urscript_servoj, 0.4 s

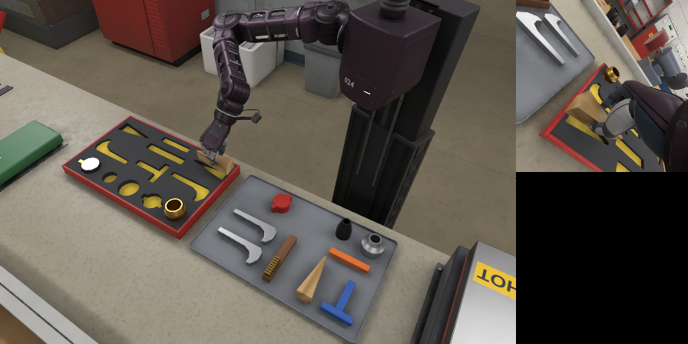R joints 71 59 -90 121 39 -61 52, 478 -175 86, 4 -12 -99, 94 34 0, 12, tips 13 22 104, 13 55 106, 5 37 56, -8 35 50, -18 34 46. Torso joints 741. Base. Camera 861 504 849, -42 -54 -73, -78 62 0
servoj([1.2427, 1.0320, -1.5735, 2.1131, 0.6870, -1.0692, 0.9076])
rq_move(218)
set_thumb([0.013, 0.022, 0.104])
set_index([0.013, 0.055, 0.106])
set_middle([0.005, 0.037, 0.056])
set_ring([-0.008, 0.035, 0.050])
set_little([-0.018, 0.034, 0.046])
set_torso([0.741])
set_base([0.000, 0.000, 0.0000])

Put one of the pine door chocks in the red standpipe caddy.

servoj([1.2550, 1.0316, -1.6187, 2.0984, 0.6629, -1.0431, 0.9359])
rq_move(255)
set_thumb([0.014, 0.029, 0.104])
set_index([0.014, 0.047, 0.104])
set_ring([-0.008, 0.034, 0.051])
set_little([-0.018, 0.034, 0.045])
set_base([0.000, 0.000, -0.0001])
